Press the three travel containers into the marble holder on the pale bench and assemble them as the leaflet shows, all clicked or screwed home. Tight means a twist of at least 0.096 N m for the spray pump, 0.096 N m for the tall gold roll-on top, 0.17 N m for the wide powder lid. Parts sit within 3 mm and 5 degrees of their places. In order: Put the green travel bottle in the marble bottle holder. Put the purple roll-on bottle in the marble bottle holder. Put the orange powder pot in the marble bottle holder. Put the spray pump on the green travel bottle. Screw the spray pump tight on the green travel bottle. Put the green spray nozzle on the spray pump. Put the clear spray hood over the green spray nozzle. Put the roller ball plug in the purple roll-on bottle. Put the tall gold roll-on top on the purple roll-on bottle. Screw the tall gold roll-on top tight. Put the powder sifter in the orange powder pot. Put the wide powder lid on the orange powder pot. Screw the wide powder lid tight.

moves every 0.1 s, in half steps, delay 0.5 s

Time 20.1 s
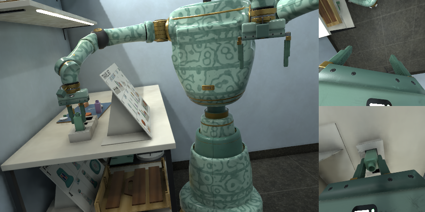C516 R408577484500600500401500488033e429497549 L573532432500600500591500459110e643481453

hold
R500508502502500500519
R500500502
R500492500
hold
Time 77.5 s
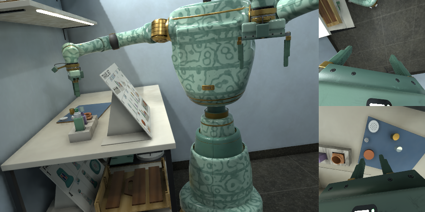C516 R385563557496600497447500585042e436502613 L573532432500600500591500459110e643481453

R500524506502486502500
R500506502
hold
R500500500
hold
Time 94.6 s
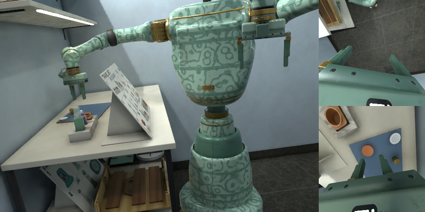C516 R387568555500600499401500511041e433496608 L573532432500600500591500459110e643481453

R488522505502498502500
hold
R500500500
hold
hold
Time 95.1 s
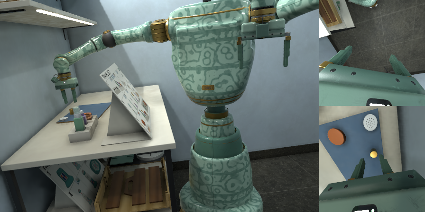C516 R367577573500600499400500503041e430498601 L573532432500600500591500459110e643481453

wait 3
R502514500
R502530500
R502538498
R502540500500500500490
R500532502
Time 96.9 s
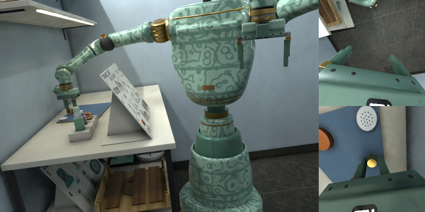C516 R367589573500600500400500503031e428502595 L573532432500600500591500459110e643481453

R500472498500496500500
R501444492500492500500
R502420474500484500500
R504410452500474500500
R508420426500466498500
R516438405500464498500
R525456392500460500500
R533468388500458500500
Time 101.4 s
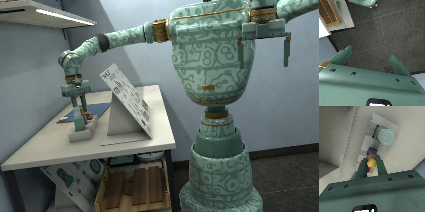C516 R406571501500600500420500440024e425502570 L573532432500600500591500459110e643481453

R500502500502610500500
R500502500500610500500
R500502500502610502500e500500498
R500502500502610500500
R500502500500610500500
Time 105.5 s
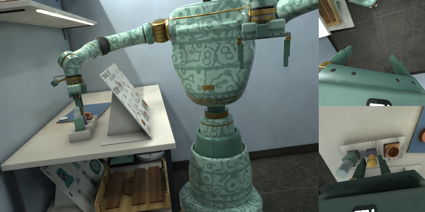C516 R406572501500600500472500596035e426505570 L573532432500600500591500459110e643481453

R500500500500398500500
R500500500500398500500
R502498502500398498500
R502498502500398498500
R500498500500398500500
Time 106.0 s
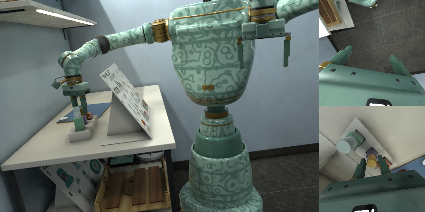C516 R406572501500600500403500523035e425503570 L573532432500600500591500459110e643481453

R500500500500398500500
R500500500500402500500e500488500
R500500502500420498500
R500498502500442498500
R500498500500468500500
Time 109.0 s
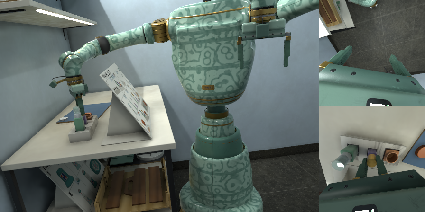C516 R407572501500600500462500592025e426505570 L573532432500600500591500459110e643481453

R500500502502610500500
R500500500502606500500
R500498502500594500500
R500498502500576500500
R500498502500556500500
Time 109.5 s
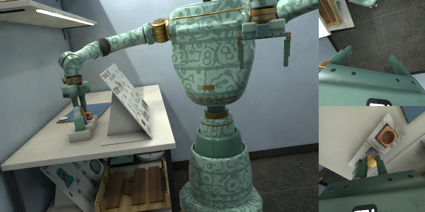C516 R407572501500600499567500574025e426507571 L573532432500600500591500459110e643481453

R500498502500540500500
R500498502502522500500
hold
hold
R500498502500500500517
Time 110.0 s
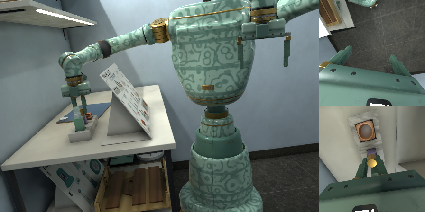C516 R406572501500600500600500503025e426509571 L573532432500600500591500459110e643481453

hold
hold
hold
hold
hold
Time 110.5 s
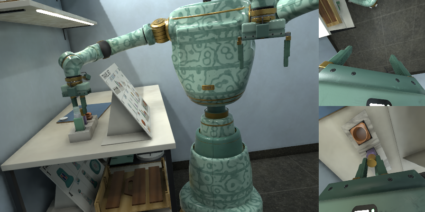C516 R406572501500600500599500485025e426510571 L573532432500600500591500459110e643481453

hold
R500472500
R498444504500498500500
R480430526500490500500
R458430553500480500500
R436448575500472500500
R422470590500466500500
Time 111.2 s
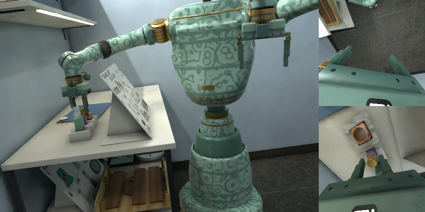C516 R406572501500600500599500485042e426510571 L573532432500600500591500459110e643481453

R418488596500464498500
R418500596500464500513
R418512596500462500500
R420524594500462500500
R427546586500462502500
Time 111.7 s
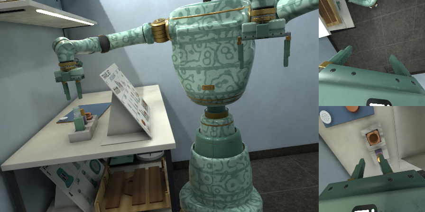C516 R395556513500600500600500502042e426501582 L573532432500600500591500459110e643481453

R436568575502464502500
R453590554502468502500
R471600532500472502500
R485584515500480502500
R494558503500488502500
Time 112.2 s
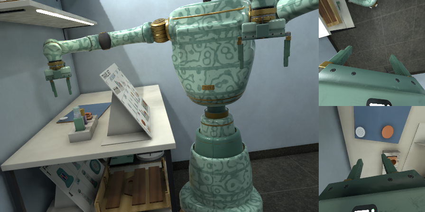C516 R375558537501600499595499533055e426500588 L573532432500600500591500459110e643481453

R500530500
hold
hold
hold
hold
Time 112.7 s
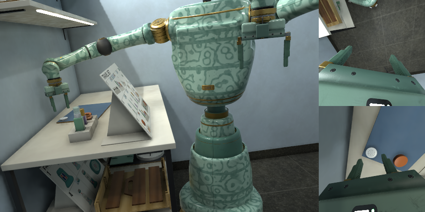C516 R364580550501600500582499557055e426507582 L573532432500600500591500459110e643481453

hold
hold
hold
R500516498
R502530498500500500492
R502532498
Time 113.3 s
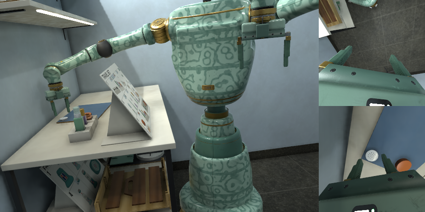C516 R364584550500600500581500559055e427509581 L573532432500600500591500459110e643481453

R500524500
R500514500
hold
hold
R500498500500500500460
R500498500500500500460
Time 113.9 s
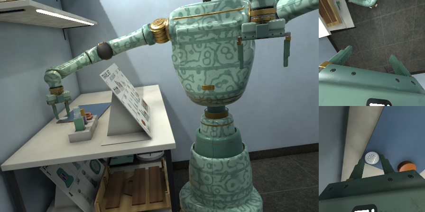C516 R364590549500600500581500559047e427512578 L573532432500600500591500459110e643481453

R502500500500500500460
R502500502500500500490
R500498502500500500490
R500498500500500500490
hold
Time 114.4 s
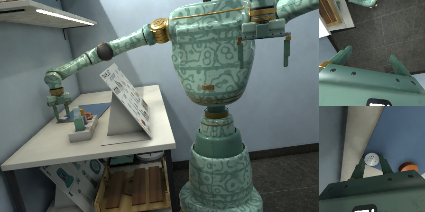C516 R364591549500600500581500559040e427513577 L573532432500600500591500459110e643481453

hold
hold
hold
hold
R500474500500494500500
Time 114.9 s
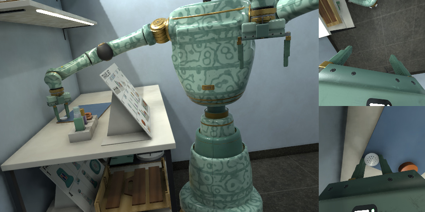C516 R364591549500600500581500559039e427513577 L573532432500600500591500459110e643481453

R502446494500486500500
R508426477500470500500
R518420455500454500500
R532432430500440500500
R547450416500432500500e497476494
R565470415500428498500
R579482422500428498500
R592492435500430498500
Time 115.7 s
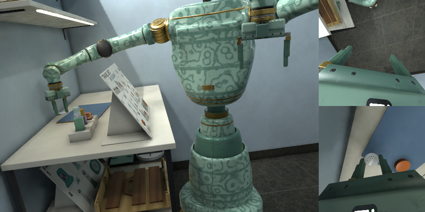C516 R364581547500600500573500568039e426508581 L573532432500600500591500459110e643481453

R600500450498432498500
R601510470498438498500
R593518486500448498500
R568524498500464498500
R538526501500480496500
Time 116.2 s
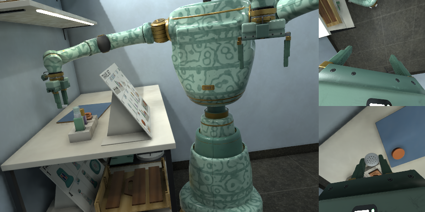C516 R381568524499600501512500599039e426502581 L573532432500600500591500459110e643481453

R516516503500492498500
hold
hold
R500500500
R500500500
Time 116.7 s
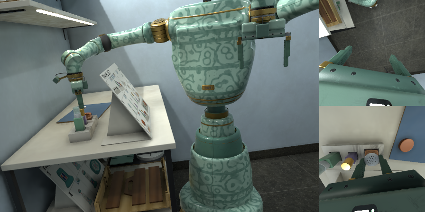C516 R403572519499600500468500595039e426502586 L573532432500600500591500459110e643481453

hold
hold
R500512500
R500524498
R500526498
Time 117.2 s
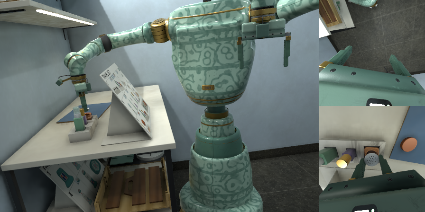C516 R405574519500600500464500593039e426502586 L573532432500600500591500459110e643481453

R500520500
R502510502
hold
hold
hold
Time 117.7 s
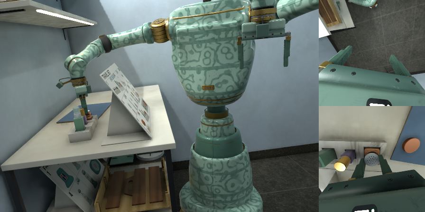C516 R405578518500600500464500593039e426504585 L573532432500600500591500459110e643481453

R500500500500498500511
hold
R500498500
hold
R500498500
hold
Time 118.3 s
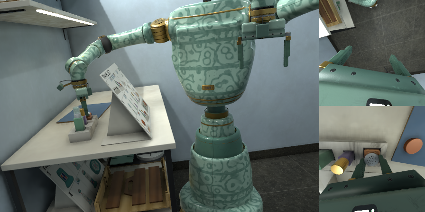C516 R405579519500600500464500593039e426504585 L573532432500600500591500459110e643481453

hold
hold
R500486500
R500476500500500500460
R500482500500502500460
R500494500500502500460
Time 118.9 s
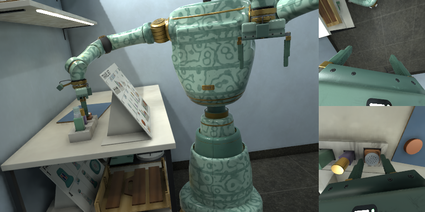C516 R405579518500600500464500593050e426504585 L573532432500600500591500459110e643481453

R500498500500500500489
hold
hold
hold
hold
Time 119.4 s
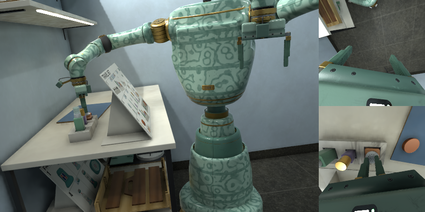C516 R405576518500600500464500593010e426503586 L573532432500600500591500459110e643481453

R500508502
R500514502
R502516500
R502514500
R500514502
R500520502
hold
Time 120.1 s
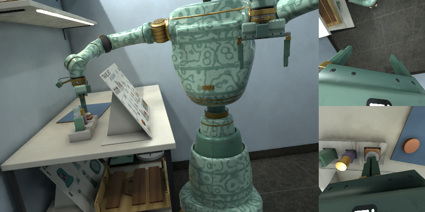C516 R405576518500600500464500593002e426503585 L573532432500600500591500459110e643481453

R500520502
hold
hold
R500494502500496498500
R500466504500490498500
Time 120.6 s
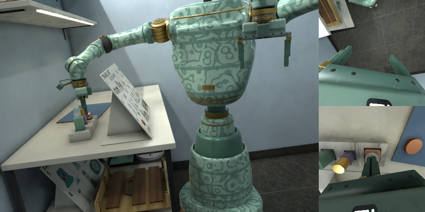C516 R405579518499600500464500593002e426504585 L574532432500600500591500459110e643481453

R497426512500478500500
R494404528500464500500
R486414553500452500500
R473436578500444500500
R468470598500442498500
R468502602500442498540
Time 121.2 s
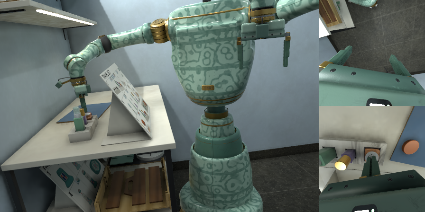C516 R404574519500600500459500591002e426503586 L573532432500600500591500459110e643482453

R472540590500442500540
R478570572500444500540
R484588547500450500523
R492588525500458500500
R497570510500472500500
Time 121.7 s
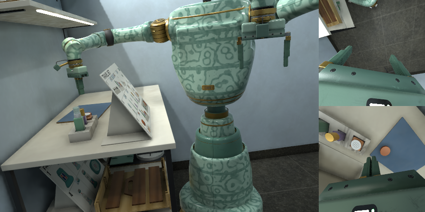C516 R398558538500600499421500562005e430495601 L573532432500600500591500459110e643481453

R500546504500484500500
R500522502500492502500
hold
hold
hold
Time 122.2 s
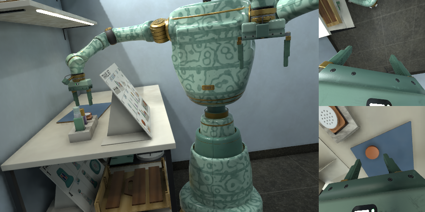C516 R394578552501600500402501520065e432494607 L573532432500600500591500459110e643481453

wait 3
R502518500
R502538500500500500491
R500540500
R498530500
R502518500
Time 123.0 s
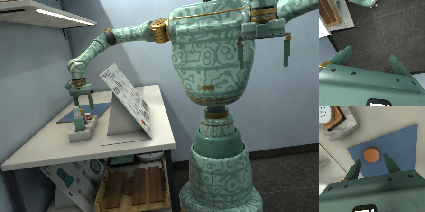C516 R394582552500600500401500515065e432495605 L573532432500600500591500459110e643481453

R502506502
hold
hold
R500498500500500500460
R500498500500500500460
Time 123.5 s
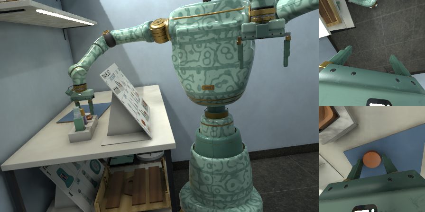C516 R394590551500600500401500515056e430497602 L573532432500600500591500459110e643481453

R500500500500500500490
R500500500500500500490
R502498500500500500490
R502498500
hold
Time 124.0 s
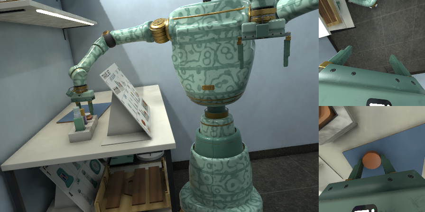C516 R394591551500600500401500515050e430498602 L573532432500600500591500459110e643481453

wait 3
R498470498500492500500
R493440489500480500500
R483426460500458500500
R474430426500434498500
R486446399500420498500
R511466389500416500500e480518430
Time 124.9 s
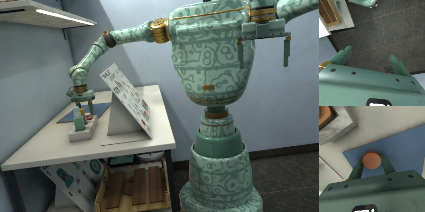C516 R394591551500600500401500515050e430498602 L573532432500600500591500459110e643481453

R544478399500420500500e487506443
R569484417498428500500
R566500449498450500500
R546512476500470500500
R523512494500486498500
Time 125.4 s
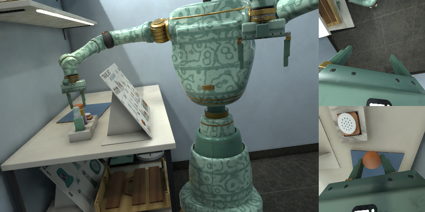C516 R390574534501600499408501462050e427500592 L573532432500600500591500459110e643481453

hold
hold
hold
hold
hold
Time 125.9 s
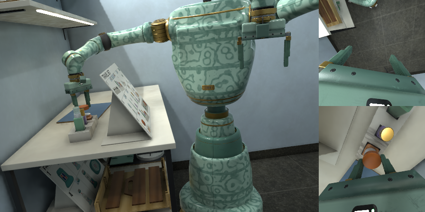C516 R404572518500600500436500423050e426500586 L573532432500600500591500459110e643481453

hold
R500510502
R500522502500500502500
R500524502
R500522500
R500518500
R502514500
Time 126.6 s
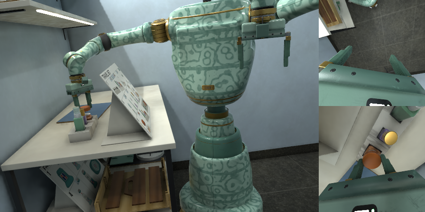C516 R405574519501600500437500422050e426501586 L573532432500600500591500459110e643481453

R502508500
hold
hold
R500502500502526500500
R500502500502556500500
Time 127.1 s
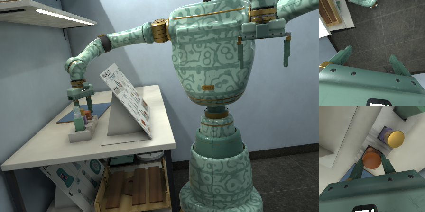C516 R404579519500600500437500422050e426502585 L573532432500600500591500459110e643481453

R500502500500580500500
R500502500500598500500
R500502500500606500500
R500502500500606500500
R500502500500606500500
R500502500502608500500
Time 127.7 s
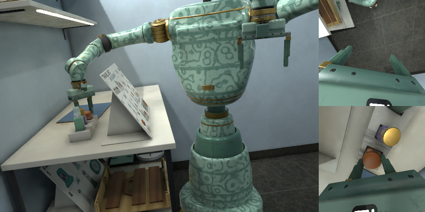C516 R404580519500600500423500436050e426503585 L573532432500600500591500459110e643481453

R500502500500608500500
R500500500500606500500
R500500500502606500500
R500500500500606502500
R500500500500606502500
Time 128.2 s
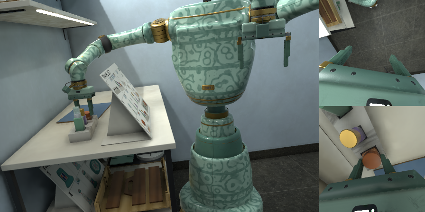C516 R405580519500600500403500526050e426503585 L573532432500600500591500459110e643481453

R500500500502606500500
R500500500502606500500e499496494
R500500500502606500500
R500500500502606500500
R500500500502606500500
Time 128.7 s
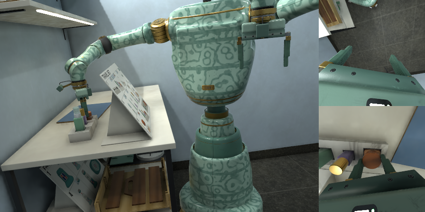C516 R405580519500600499479501598050e426505585 L573532432500600500591500459110e643481453

R500500500502606500500
R500500500502606500500
R500500500500606500500
R500498500500602500500
R500498500500588500500
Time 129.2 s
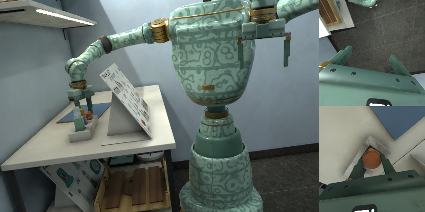C516 R405580519500600499564500577050e426504585 L573532432500600500591500459110e643481453

R500498500500568500500
R500498500500538500500
hold
hold
R500498500500498500510
